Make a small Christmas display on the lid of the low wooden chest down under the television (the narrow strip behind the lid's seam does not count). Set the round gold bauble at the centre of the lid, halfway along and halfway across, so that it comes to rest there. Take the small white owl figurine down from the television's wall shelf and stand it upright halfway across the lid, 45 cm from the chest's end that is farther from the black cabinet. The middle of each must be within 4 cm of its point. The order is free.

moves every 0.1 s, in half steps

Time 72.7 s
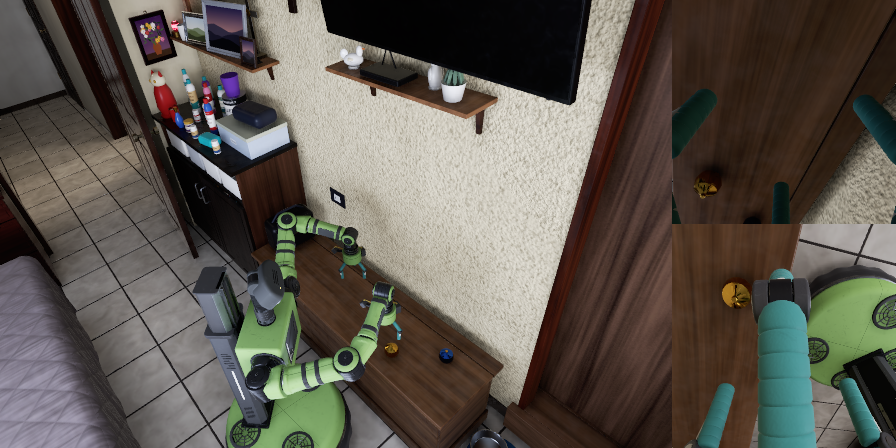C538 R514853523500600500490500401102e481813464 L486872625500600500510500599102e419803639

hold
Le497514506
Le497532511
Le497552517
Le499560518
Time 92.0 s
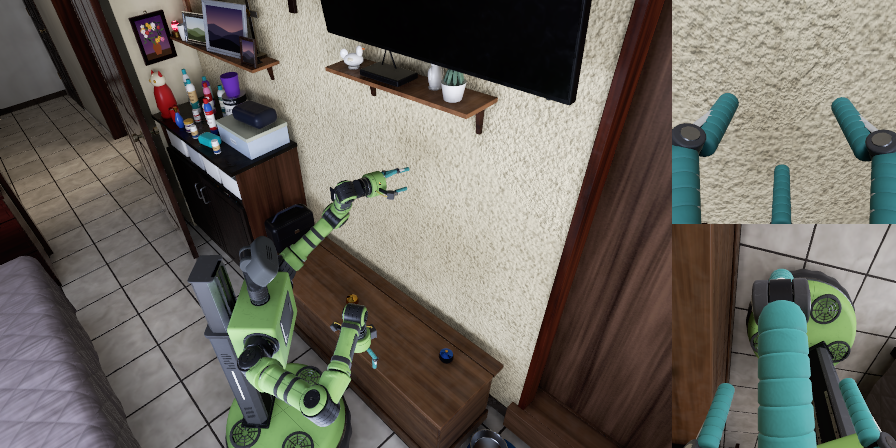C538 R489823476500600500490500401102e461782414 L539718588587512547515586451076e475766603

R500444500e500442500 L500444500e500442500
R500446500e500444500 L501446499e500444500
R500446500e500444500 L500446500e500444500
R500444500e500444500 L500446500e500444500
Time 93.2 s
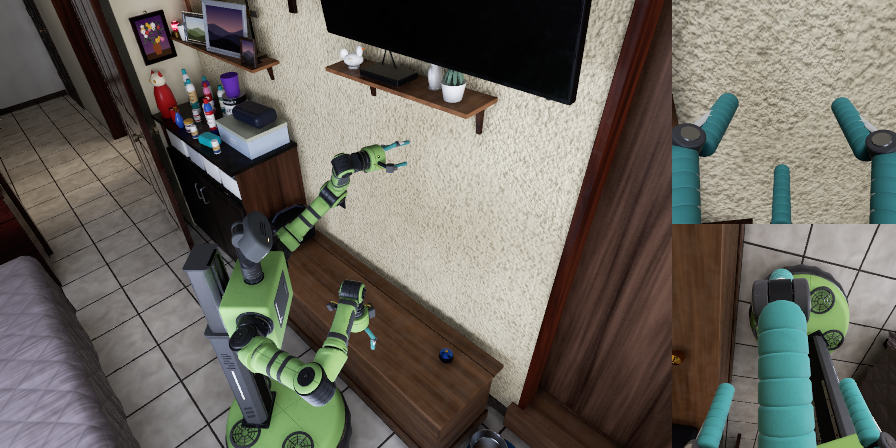C538 R489798476500600500490500401102e461756414 L539694588587512547515586451076e475740603

R500444500e500444500 L500444500e500444500
R500444500e500446500 L500444500e500444500
R500446500e500446500 L500446500e500446500
R500446500e500448500 L500446500e500446500
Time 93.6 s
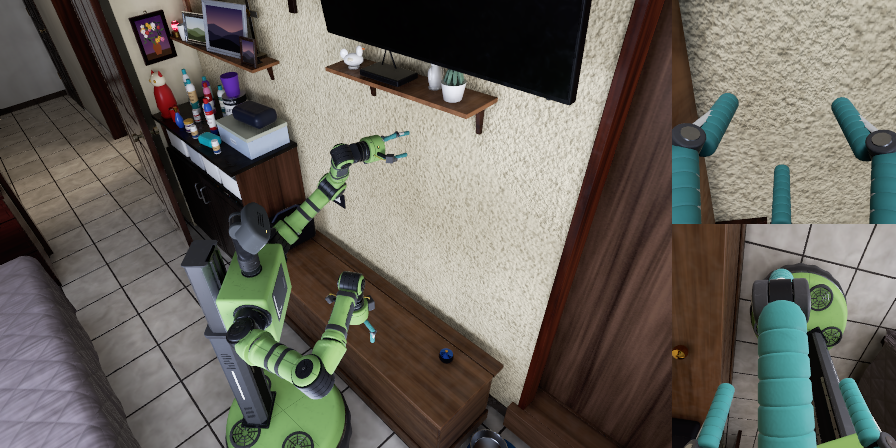C538 R489789476500600500490500401102e461748414 L539684588587512547515586451076e475732603

R500448500e500446500 L500448500e500448500
R500446500e500446500 L500446500e501446499
R500446500e500446500 L500446500e500446500
R500444500e500446500 L500444500e501444499
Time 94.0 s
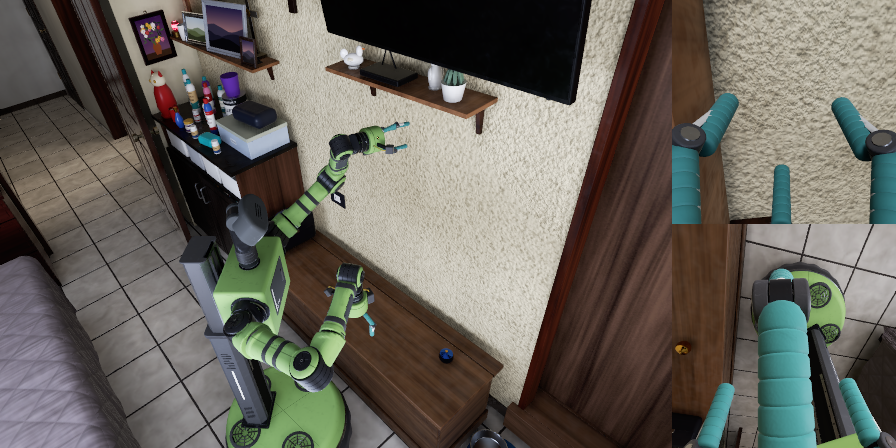C538 R489780476500600500490500401102e461740414 L539676588587512547515586451076e475724603

R500444500e500444500 L500444500e500444500
R500446500e500444500 L500444500e500444500
R500444500e500444500 L500444500e500444500
R500446500e500446500 L500446500e501446501
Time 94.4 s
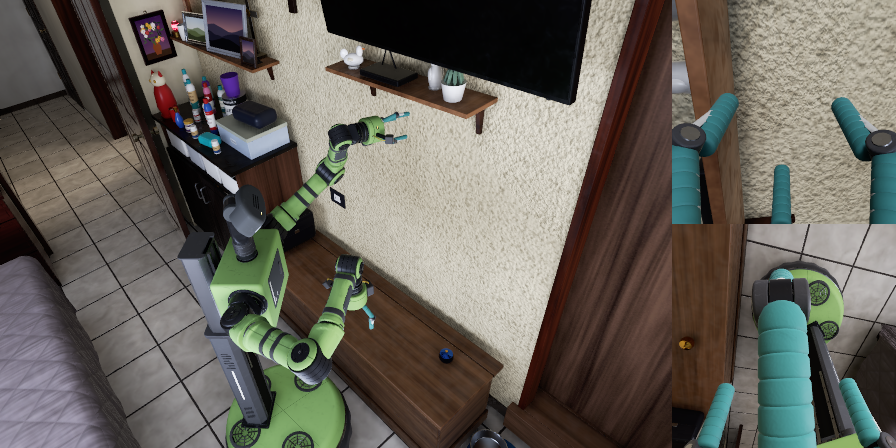C538 R489772476500600500490500401102e461731414 L539667588587512547515586451076e475715603

R500444500e500444500 L500444500e501444501
R500442500e500442500 L500442500e500442500
R500444500e500442500 L500444500e500442500
R500444500e500442500 L500444500e500442500
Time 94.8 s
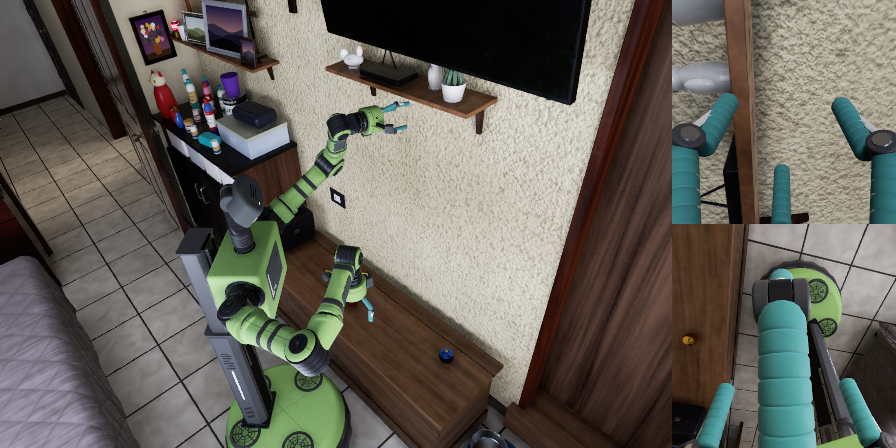C538 R489763476500600500490500401102e461722414 L539659588587512547515586451076e475706603

R500446500e500444500 L500448500e500444503
R500452500e501446499 L500452500e500448506
R500460500e501454499 L500460500e501456507
R500470500e501464499 L500470500e501466504
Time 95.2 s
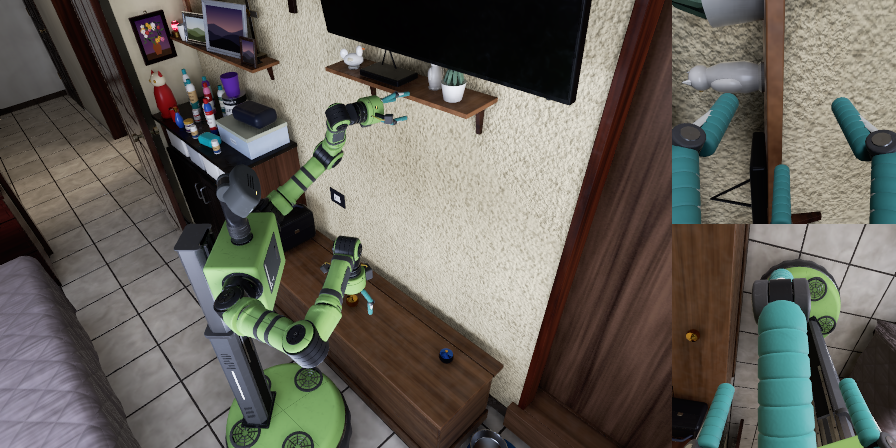C538 R489756476500600500490500401102e461714414 L539651588587512547515586451076e476698603

R500480500e500476500 L500480500e500478503
R500488500
hold
hold
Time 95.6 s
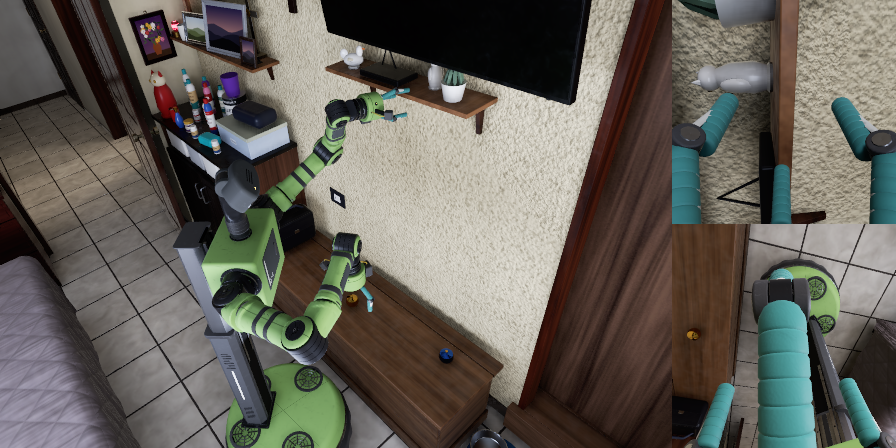C538 R489753476500600500490500401102e461711413 L539649588587512547515586451076e476696604

hold
L500498500
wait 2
R500494500 L500494500
R500482500e500482500 L500480500e501482499
R500464500e500464500 L500462500e501462499
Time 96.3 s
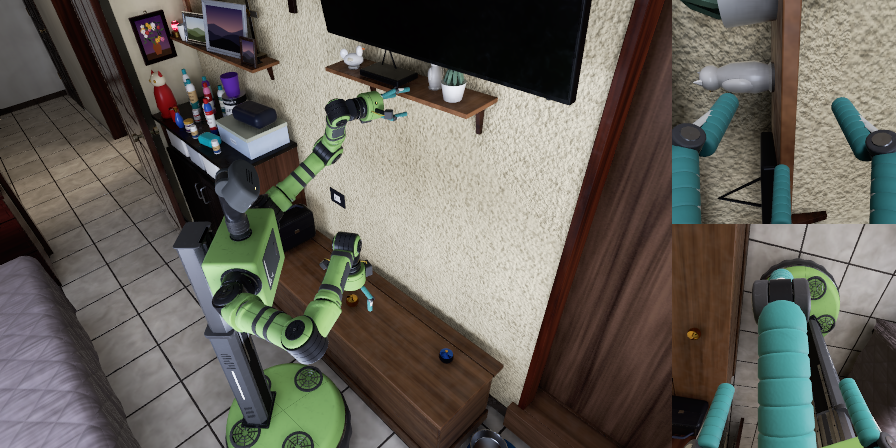C538 R489752476500600500490500401102e461711413 L539648588587512547515586451076e476695603

R500446500e500446500 L500446500e500446500
R500440500e500440500 L500440500e500440500
R500444500e500444500 L500444500e500442503
R500458500e500458500 L500458500e500458503
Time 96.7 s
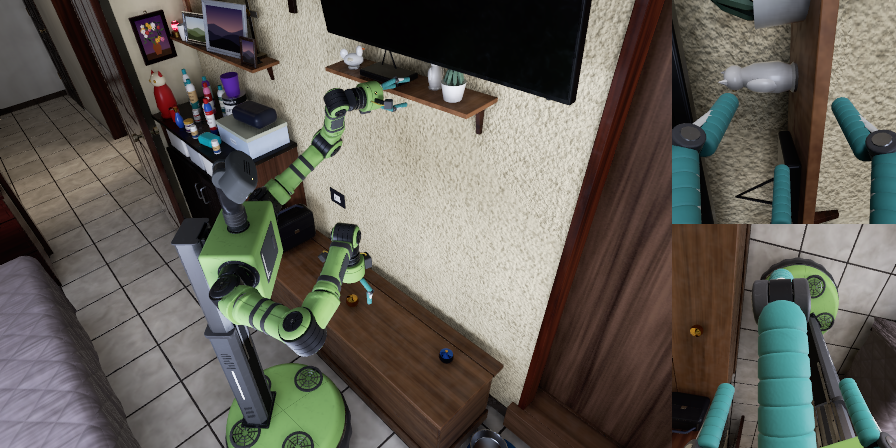C538 R489745476500600500490500401102e461702413 L539640588587512547515586451076e476687603

hold
hold
hold
hold
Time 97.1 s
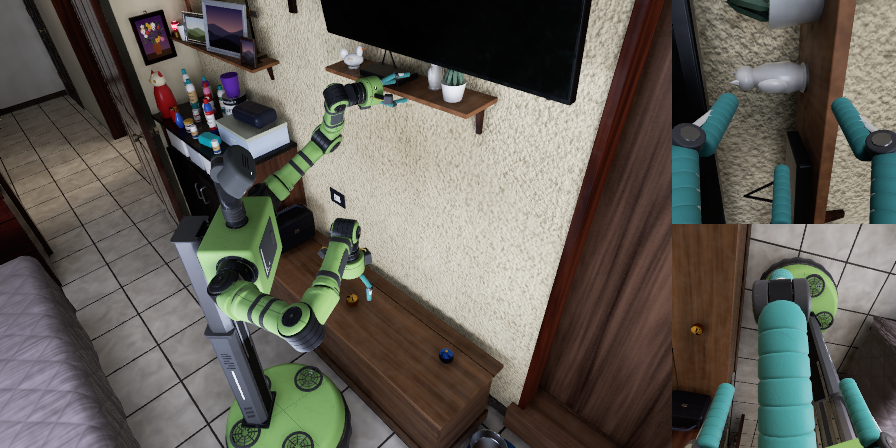C538 R489741476500600500490500401102e461699413 L539637588587512547515586451076e476684604

hold
hold
L518496513500502500500
L541494527501504501500
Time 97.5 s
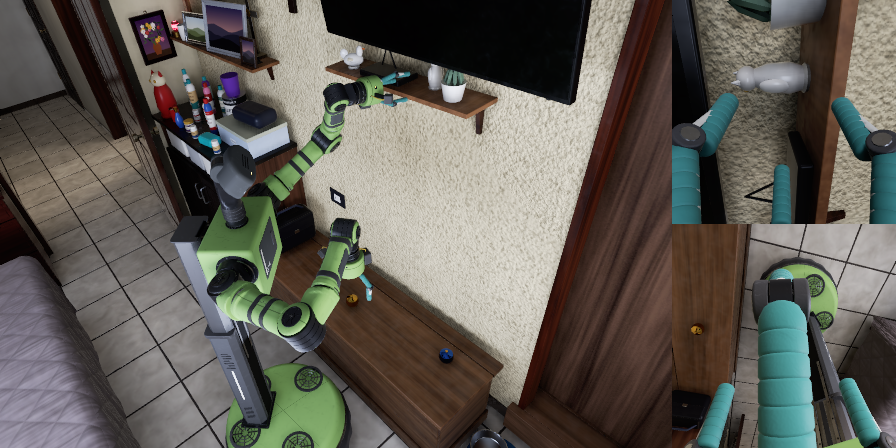C538 R489741476500600500490500401102e461699413 L540636588588512547515586451076e476684604

L571494543
L589496553501506501500
L589500550
L575500541
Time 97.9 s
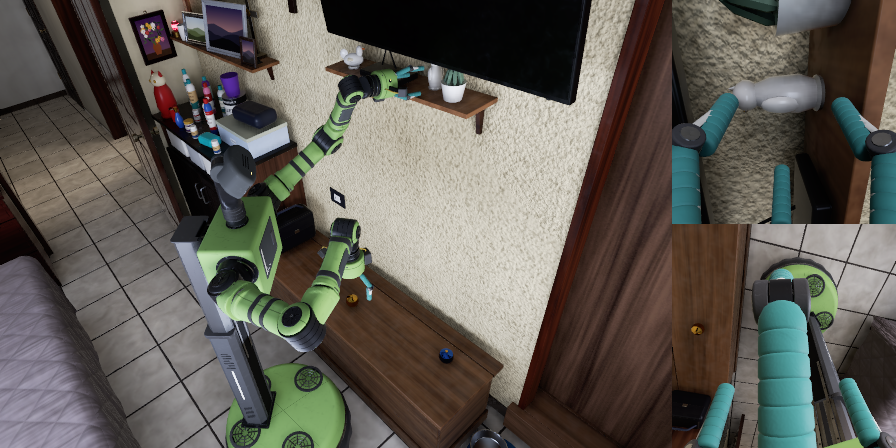C538 R489741476500600500490500401102e461699413 L552636596589513545512586451076e477685603

L549500524
L525498511
L508498503
hold
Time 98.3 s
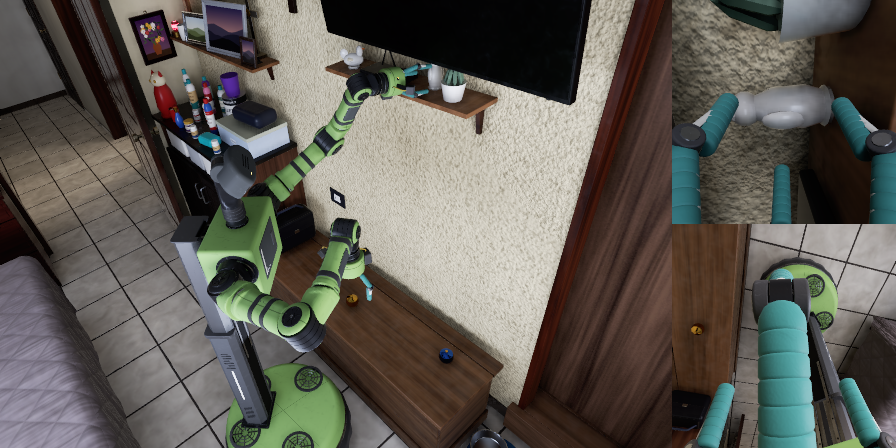C538 R489741476500600500490500401102e461699413 L557636598589513544512586451076e477685602

hold
hold
L517500509499500499500
L535500516
L554500526e504492484
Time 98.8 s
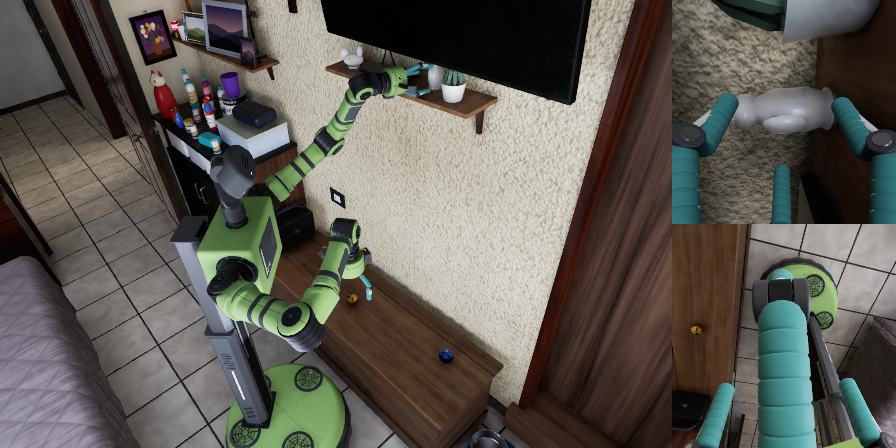C538 R489741476500600500490500401102e461699413 L559635600589512544513586450076e478685602

L564500530e504488479
L561500530
L551500526
L534500517
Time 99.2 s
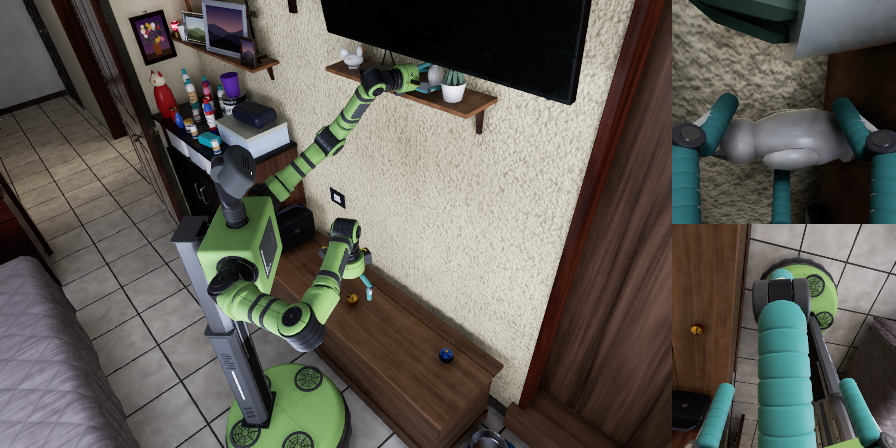C538 R489741476500600500490500401102e461699413 L569636604589513544513586450076e478683598

hold
hold
L501500501500500500476
L500500500
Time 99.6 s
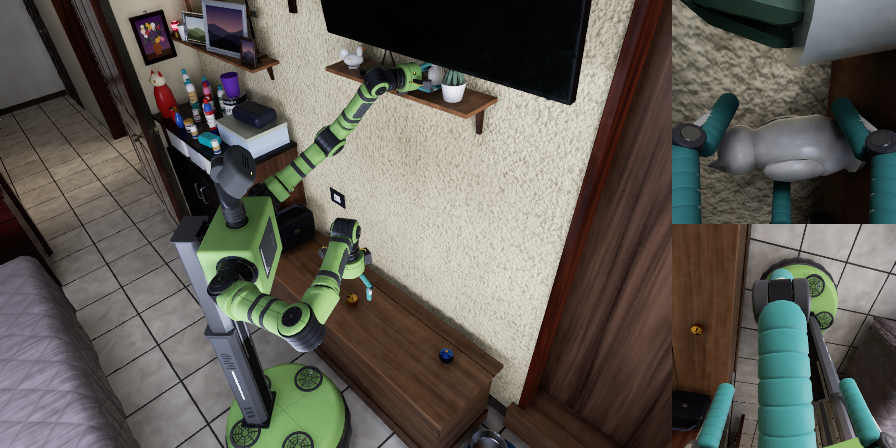C538 R489741476500600500490500401102e461699413 L570636605589512544513586450076e479683597

hold
hold
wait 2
L500498500500500497492
hold
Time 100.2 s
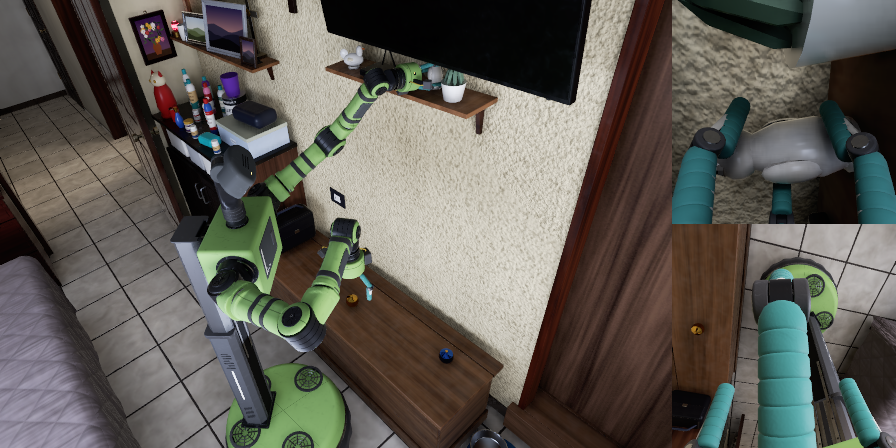C538 R489741476500600500490500401102e461699413 L570636605589512544513586450059e479683597

L499496499
L493492496500500500500
L477492489
L460494480
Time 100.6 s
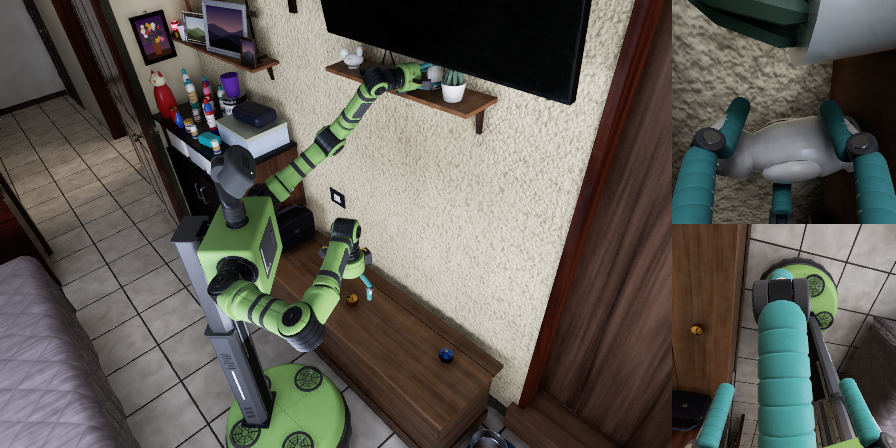C538 R489741476500600500490500401102e461699413 L569635604589512544513586450059e479683597

L438496469
L420498461
L405498453e486506531
L397500450e484500530
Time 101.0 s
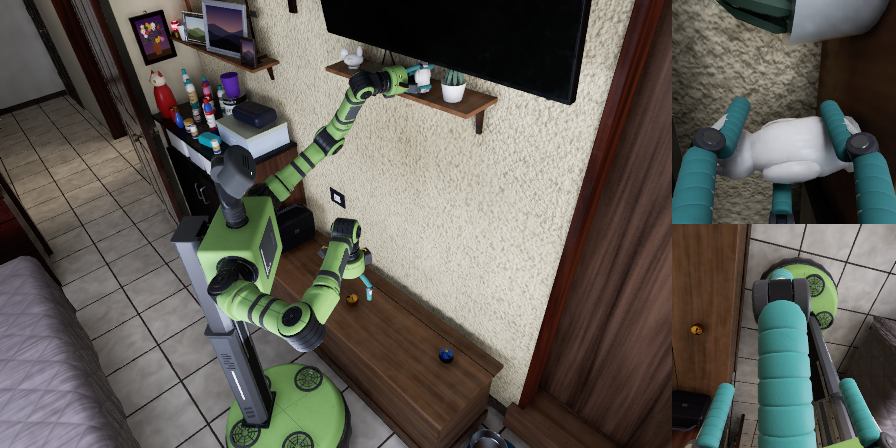C538 R489741476500600500490500401102e461699413 L557635598589512544513586450059e478685601

L394500447e483494523
L394500447
L404500454
L420500461
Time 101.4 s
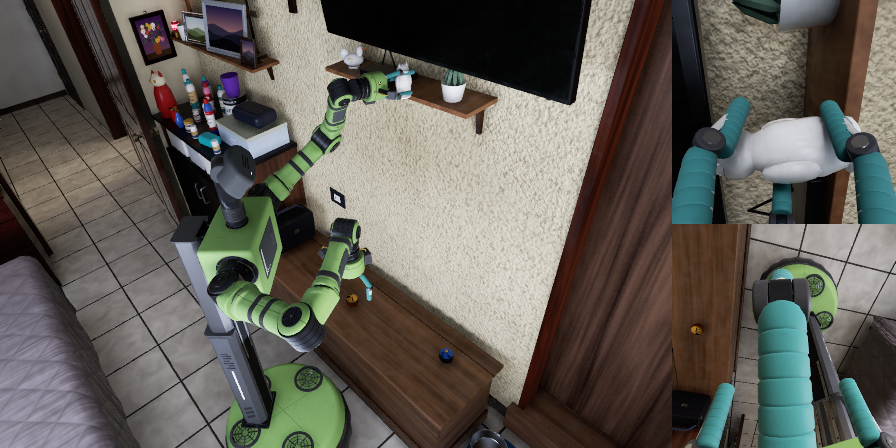C538 R489741476500600500490500401102e461699413 L541635590589511544513586450059e475684604

L446500474
L470500484
hold
hold
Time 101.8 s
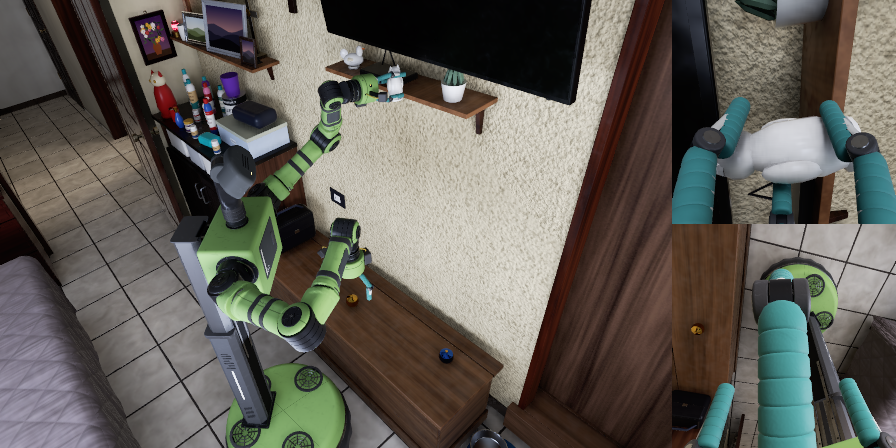C538 R489741476500600500490500401102e461699414 L536635588589512544513586450059e475683604

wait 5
L499498499
hold
hold
R500502500 L497500500
R500510500e500508500 L499508501e499506501
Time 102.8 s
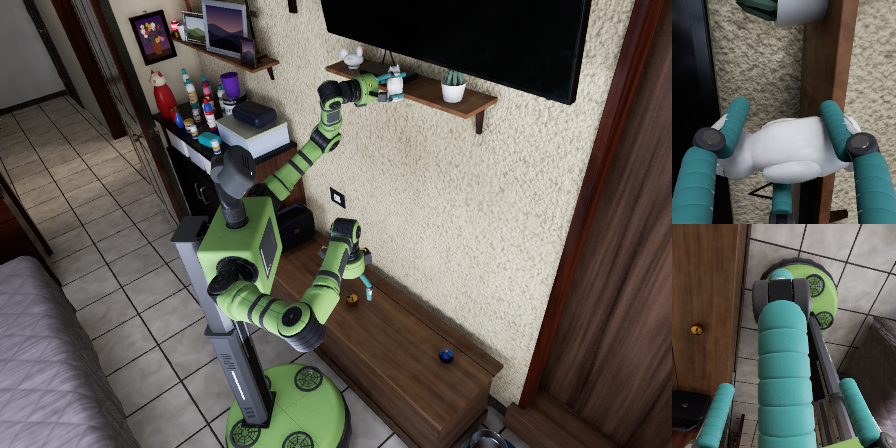C538 R489741476500600500490500401102e461699414 L536635588589512544513586450059e475683604

R500522500e500520500 L500520500e499518501
R500536500e500534500 L500534500e499534501
R500548500e500548500 L500548500e499546501
R500560500e499558499 L500560500e500558503
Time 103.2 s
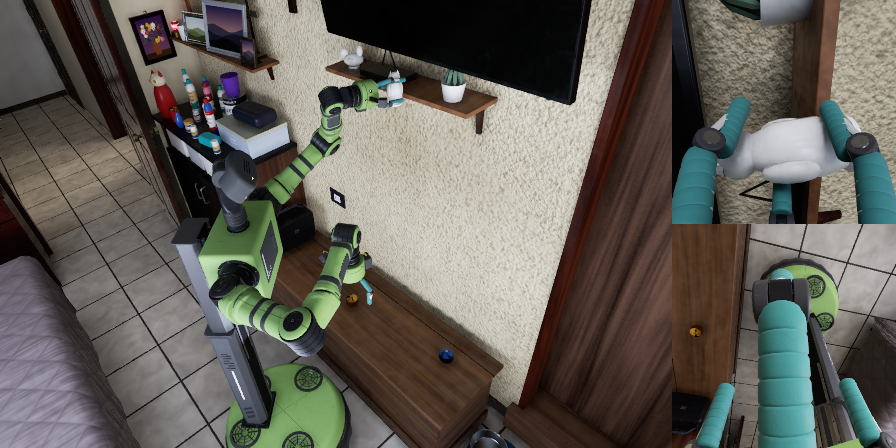C538 R489747476500600500490500401102e461704413 L536640588589512544513586450059e475687604

R499572499e500566497 L500570500e501568504
R499570499e500566497 L500568500e503566503
R500566500e500562497 L500564500e501562501
R500558500e500558500 L500560500e500558500
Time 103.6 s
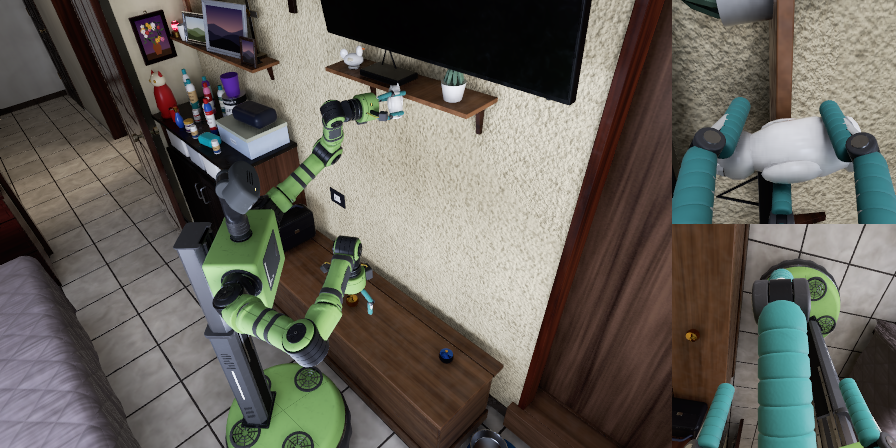C538 R489757476500600500490500401102e461713413 L536650588589512544513586450059e475697605

R500558500e500558500 L500560500e500558500
R500556500e500558500 L499556499e499556499
R500558500e500558500 L499558499e500558500
R500556500e500558500 L500556500e499556499
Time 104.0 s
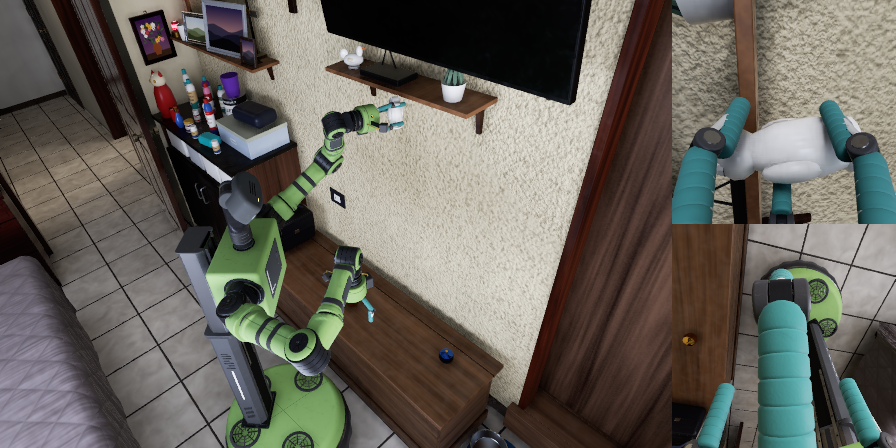C538 R489765476500600500490500401102e461722413 L536658588589512544513586450059e475706605

R500558500e500558500 L500558500e501558499
R500556500e500558500 L500556500e501556499
R500554500e500556500 L500552500e500554497
R500558500e500558500 L499558499e500558500
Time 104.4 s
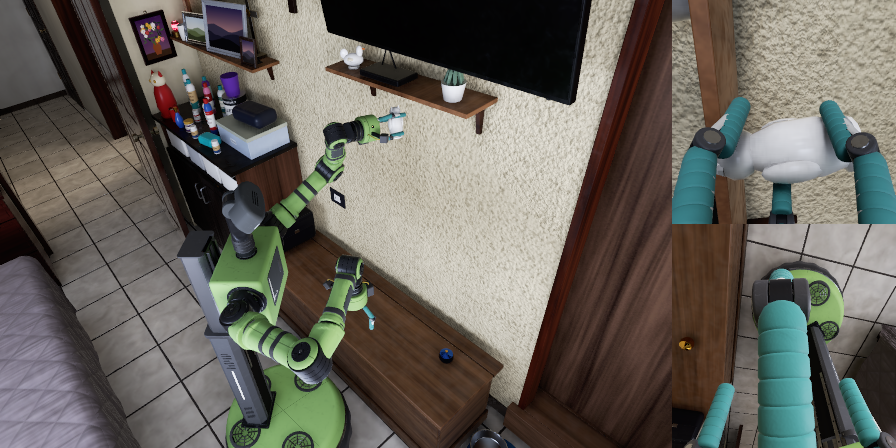C538 R489775476500600500490500401102e461731413 L536668588589512544513586450059e475715605

R500558500e500558500 L499558499e500558500
R500558500e500558500 L499558499e500558500
R500556500e500556500 L500556500e499556499
R500558500e500558500 L500556500e499558499
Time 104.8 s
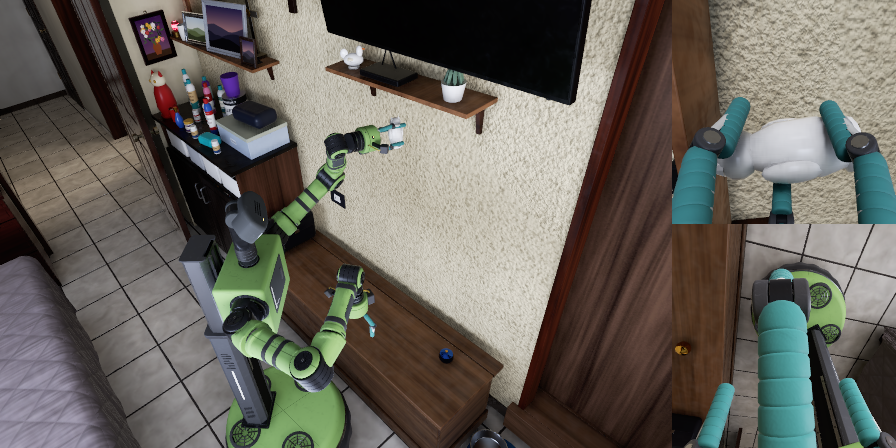C538 R489784476500600500490500401102e461740413 L536677588589512544513586450059e475724605

R500560500e500560500 L500558500e500560500
R499560499e500560500 L500558500e500560500
R500556500e500558500 L500554500e499556499
R500546500e499554501 L500548500e497550494
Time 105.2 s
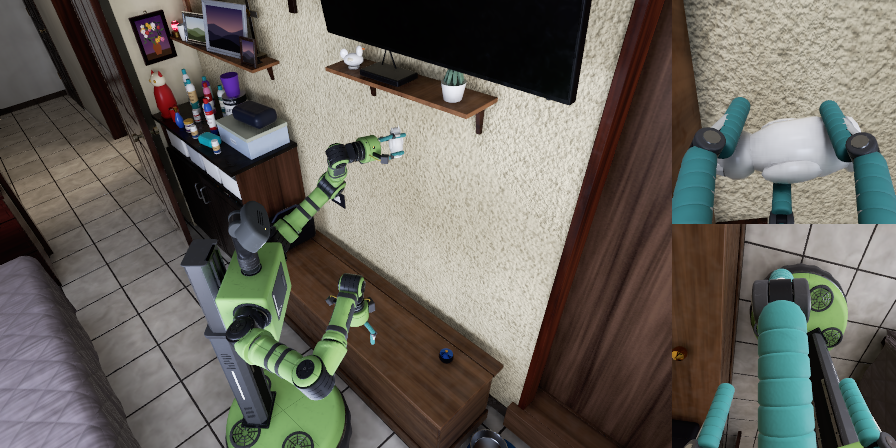C538 R489793476500600500490500401102e461749413 L536686588589512544513586450059e475733605

R500534500e499542501 L500534500e497540494
L499520499
R499510499
hold
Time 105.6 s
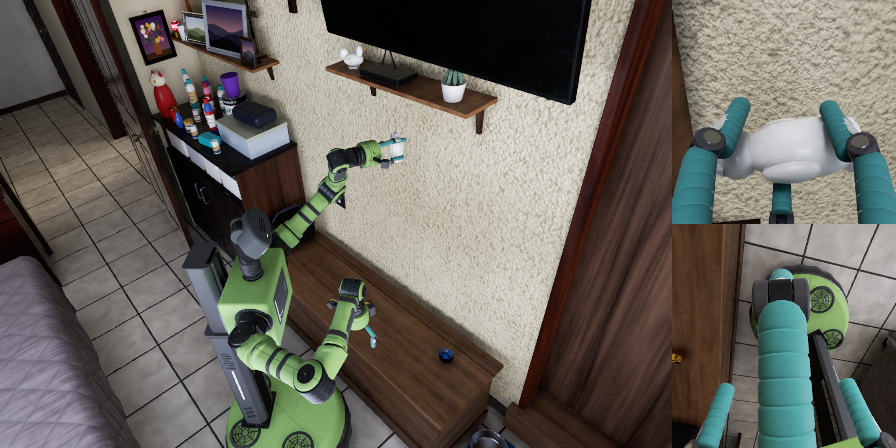C538 R489796476500600500490500401102e461754414 L536689587589512544513586450059e474737604

hold
hold
hold
L501524499500506500500
L503546497500512500500
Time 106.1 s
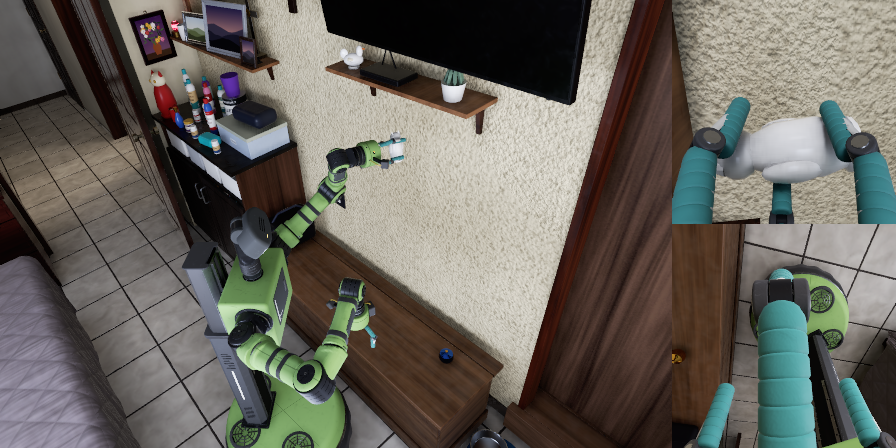C538 R489796476500600500490500401102e461754413 L536689588589512544513586450059e474738604

L504576496500520500500
L506596494500524500500
L506616492500532500500e483592576
L506632489500536500500e467602586
